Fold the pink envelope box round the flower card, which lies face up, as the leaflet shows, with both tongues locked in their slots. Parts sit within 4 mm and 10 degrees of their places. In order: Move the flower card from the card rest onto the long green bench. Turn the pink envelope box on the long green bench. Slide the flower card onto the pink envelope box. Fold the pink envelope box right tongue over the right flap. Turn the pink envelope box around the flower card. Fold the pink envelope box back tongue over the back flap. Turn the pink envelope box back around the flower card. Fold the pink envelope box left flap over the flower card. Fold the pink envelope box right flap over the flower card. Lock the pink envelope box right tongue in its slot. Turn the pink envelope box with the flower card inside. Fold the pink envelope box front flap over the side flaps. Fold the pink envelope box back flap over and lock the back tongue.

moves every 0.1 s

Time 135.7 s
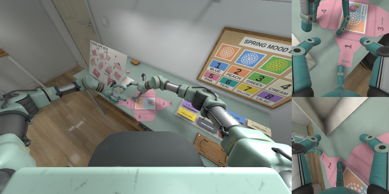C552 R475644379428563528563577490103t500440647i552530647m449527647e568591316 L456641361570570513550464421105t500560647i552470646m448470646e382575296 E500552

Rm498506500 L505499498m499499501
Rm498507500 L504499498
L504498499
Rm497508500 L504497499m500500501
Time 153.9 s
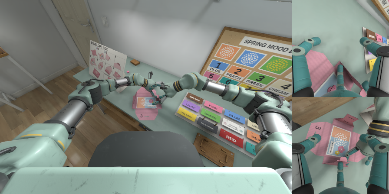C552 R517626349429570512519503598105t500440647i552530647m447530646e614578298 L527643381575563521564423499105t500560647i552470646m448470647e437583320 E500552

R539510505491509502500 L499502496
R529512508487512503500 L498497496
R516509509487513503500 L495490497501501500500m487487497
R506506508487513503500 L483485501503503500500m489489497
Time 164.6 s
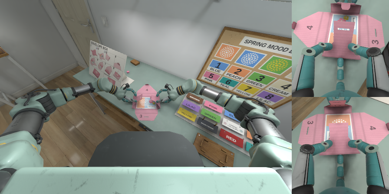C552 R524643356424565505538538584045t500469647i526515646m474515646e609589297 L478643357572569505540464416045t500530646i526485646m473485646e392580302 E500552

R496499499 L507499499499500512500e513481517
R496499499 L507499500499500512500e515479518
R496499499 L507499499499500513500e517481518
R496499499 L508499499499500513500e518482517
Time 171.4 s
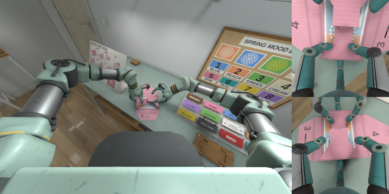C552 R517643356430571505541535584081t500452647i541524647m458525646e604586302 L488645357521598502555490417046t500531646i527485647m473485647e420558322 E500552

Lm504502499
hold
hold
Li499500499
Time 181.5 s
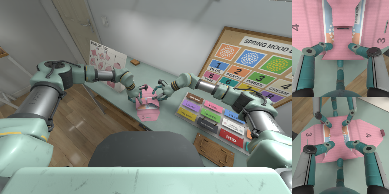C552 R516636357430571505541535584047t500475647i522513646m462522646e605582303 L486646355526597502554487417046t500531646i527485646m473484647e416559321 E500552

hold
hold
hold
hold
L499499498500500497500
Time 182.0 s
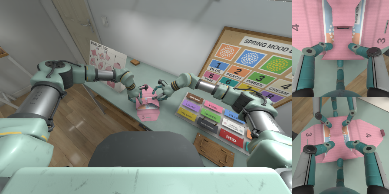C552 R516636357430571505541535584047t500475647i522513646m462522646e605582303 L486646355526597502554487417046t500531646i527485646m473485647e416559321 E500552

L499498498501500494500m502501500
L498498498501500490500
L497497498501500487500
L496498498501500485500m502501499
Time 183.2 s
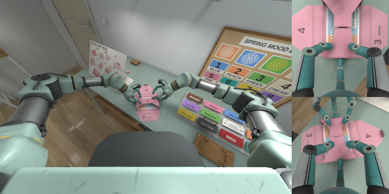C552 R516635357430571505541535584048t500475647i522513646m460523647e605582303 L485644355554584503548473417045t500531646i527485647m475485646e402569313 E500552

R508493499 L494499498501500488500m499500500
R511499499 L494499497501500488500
R511504499 L495499497501500489500
R508505499 L497499497501500492500
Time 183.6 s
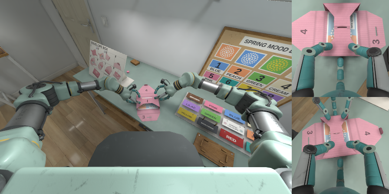C552 R520635357430571505541535584048t500475647i522513646m460523647e608581302 L484644355566575504543467416045t500531646i527485647m474485646e396575308 E500552

hold
hold
hold
R502502499t500494500i504503500m513492500
R504506499500500499500
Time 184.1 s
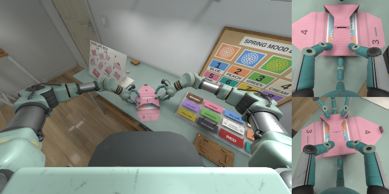C552 R521636357430571505541535584048t500474647i523513646m462522647e608582301 L483644355567574504543466416045t500531646i527485647m474485646e395576306 E500552

R504508499i504502500 L501499498
R503507499499500499500t500499500
R502506499500500499500m502499500 L501499497
R502505499500500498500
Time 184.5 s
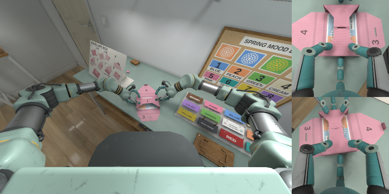C552 R522639357430572505542535584046t500469647i526515646m473515647e607583301 L484644355567574504543466416045t500531646i527485647m474485646e395577306 E500552

R500506498
R499505498
R499506498500500499500 L501499498
R499505499500500498500
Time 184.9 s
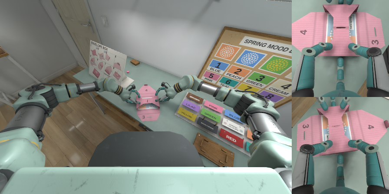C552 R522642357432573505542534584045t500470647i526515647m473515647e607584301 L484644354567574504543466416045t500531646i527485647m474485646e395577306 E500552

R499505499
R499504499500500498500 L500498498
R499503498
L500498498
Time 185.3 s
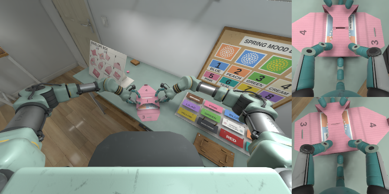C552 R522644357433574505543533584045t500470647i526515647m473515647e606584302 L484644354567574504543466416045t500531646i527485647m474485646e395577306 E500552

hold
hold
R497499499 L502499499
R495499499 L504499499500499500500
R495500498501500500500 L504499501499496500500
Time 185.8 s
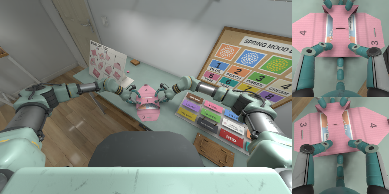C552 R521644357433574505543533584045t500470647i526515647m473515647e605584302 L484644354567574505543466416045t500531646i527485647m474485646e395577307 E500552

R496499497503501500500 L502499503497493500500
R498499494504501500500 L500498505496491500500
R498499491505500500500 L499498507495489500500
R498500488506499499500 L499499510494489499500m501500500
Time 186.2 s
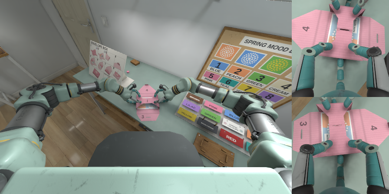C552 R520645356434574508544530585046t500470647i526515647m473516647e607585301 L485644356566574508552462423046t500531646i527485647m473485646e396576307 E500552

R497499485507499499500e507498495 L500499513494489499500
R496499482507498499500m501499499 L501499515494492499500
R494499479506496499500 L502499517494495499500
R491499477505497500500 L504499520495499499500m501501500
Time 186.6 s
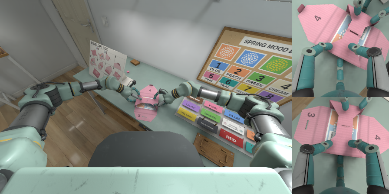C552 R519645350435575513542521588046t500470647i526515647m472516647e610584298 L485645362566574509559456432046t500531646i527485647m473483647e399577309 E500552

R488499475503499500500 L506499521497501499500
R484499475501501500500m503498500 L509499520499504500500
R482499477499503500500 L511499518501506500500m501503500
R480498480498506501500m504499500 L514499516503508500500
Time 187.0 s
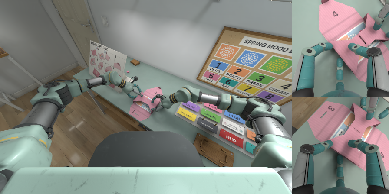C552 R514645341435575515542519589046t500470647i526515647m472515647e611585297 L487645370567575505556454431046t500531646i527485647m474482647e407578313 E500552

R478498482496508502500 L516498514505510500500m501504500
R476498484495509502500m504500499 L519498511506511500500
R475498487494510502500m504501499 L520498509507512500500m500504500
R477499490494510502500m504501499 L519499506507512500500m500504500
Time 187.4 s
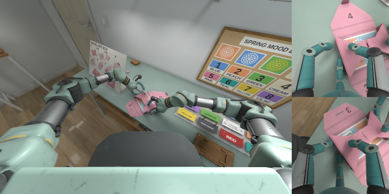C552 R506645336435574518552526582045t500470647i526515647m473514646e607590297 L493644375567574501547459422045t500531646i527485647m475483647e418579317 E500552

R479499493494509502500m504502500 L517499503506512500500m499504500
R482498495495508501500 L514498501505510500500m499504500
R485498497496506501500 L511498499504507500500
R489498498498504501500m503502500 L508498498503505500500
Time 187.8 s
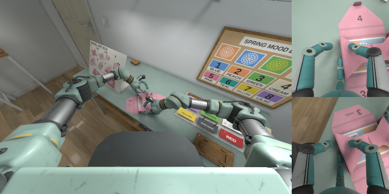C552 R499645334436574519559532574044t500470647i526515647m474514647e602594298 L499644377567574497536465413045t500531646i527485647m475485647e426579319 E500552

R494499498 L504498499502503500500m499503499
R497498495500501500500m503503499 L503498502m498503499
R499495491 L501495507
R499482486 L500481511
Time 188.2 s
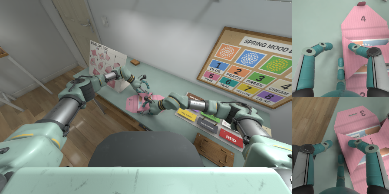C552 R497644332436574520561533572044t500470647i526515647m476516646e601595298 L501644378567574496533466412045t500531646i527485647m473488646e429579320 E500552

R500469485m499500500 L499467512m500498500
R500472489500500500500m497499501 L499470507
R500485494 Lm501497500
L499496498
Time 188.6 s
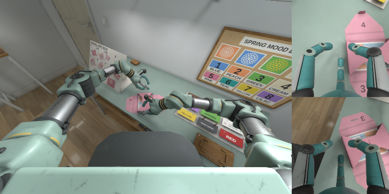C552 R497636329436574520561533572045t500470647i526515647m475516647e603592299 L500636382567574497533466412045t500531646i527485647m473486646e430574322 E500552

Rm499499500
hold
R501498500t500496500i503502500m496502500 L497498497501499499500t500505500i504497500m495497500
R510495504500498499500t500487500i511506500m489506500 L480495493501494498500t500513500i511493500m488493500
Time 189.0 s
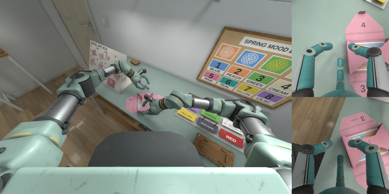C552 R497636329436574519561533572046t500469647i527515647m473515647e603592299 L500635381567574497533466412047t500532646i527485647m473484646e430574321 E500552

R521492509500495499500t500480500i517510500m482510500 L461491487501489496500t500521500i518489500m482489500
R528491513500493498500t500475500i522513500m478513500 L449490480500486495500t500524500i522487500m478487500
R528492514499493498500i517510500m483510500 L448491474500486495500
R526494518499494497500 L454495466500490496500t500509500
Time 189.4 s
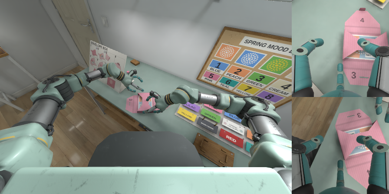C552 R507633333436576515556532576096t500443647i548528647m452528647e609585298 L485633376570571508545465418098t500557647i549472647m451471647e405574313 E500552

R524498522499495496500 L461499460500493497500
R519503526499496495500 L469504454e454498467
R513507529499498494500 L473506451
R507509530499499494500 L475507449
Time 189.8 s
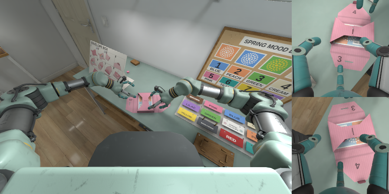C552 R514634343440579510554530579104t500440647i552530647m448530647e610580301 L471634361571569513550464421105t500560647i552470647m448470646e386573300 E500552

R505510528499500494500 L477507451
R503506519 L485505466
L494501484
hold
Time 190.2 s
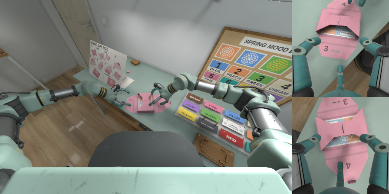C552 R516637351444583509555528578104t500440647i552530647m448530647e606579305 L465636348571569513549464421105t500560647i552470647m448470646e377573291 E500552

hold
hold
R500499499
hold
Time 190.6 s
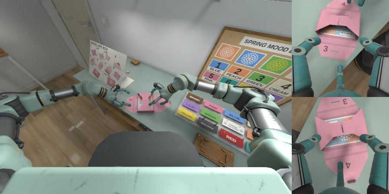C552 R516637351444583509555528578104t500440647i552530647m448530647e605579305 L465636347571569513549464421105t500560647i552470647m448470646e377573291 E500552

R496504499499500496500 L502502498
R490513501498500489500 L507508497501500501500
R486518503498500484500 L511512497
R486518502498500484500 L511511498
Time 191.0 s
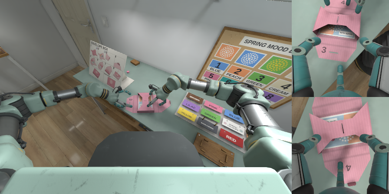C552 R512643352456590507559522578104t500440647i552530647m448530647e599578310 L468639347571569513549465421105t500560647i552470647m448470646e378574292 E500552

R491513501499500488500 L508507499
R496507499499500493500 L507503499
L507500498
L507500499
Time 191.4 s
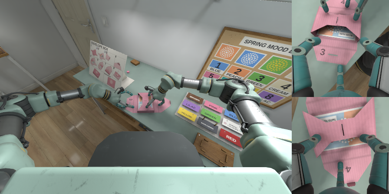C552 R511645352465593506560518578104t500440647i552530647m448530647e592576314 L470641347571569513550465421104t500560647i552470647m449470646e380576294 E500552

Rm499500500 L506500499m498500501
hold
Rm498501500 L503499499m498499501
L503498499
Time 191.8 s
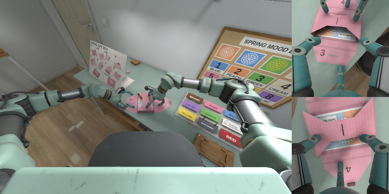C552 R511645352465594506561517578104t500440647i552530647m448530646e592576314 L471640348570570513550465421104t500560647i552470647m448470647e381575294 E500552

hold
Rm498501500 L503497498m498499500
L502495498
L502493499
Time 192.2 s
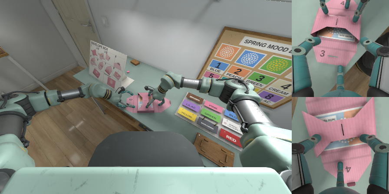C552 R511645352465594506561518578104t500440647i552530647m448530646e592576314 L471640347570570513550465421106t500560647i552470647m446469647e381575294 E500552

L502489499m500501500
Rm497501501 L503485499
L506482499m502501500
Rm497502501 L509479499m502502500
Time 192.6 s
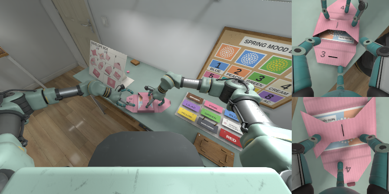C552 R511645352465594506561517578104t500440647i552530647m448530647e592576314 L472635347571570513550465421107t500560647i552470647m444468646e380573295 E500552

L513476499m503502500
L518474499m505503501
Rm497501500 L523475500m507504501
L528476500m508505501
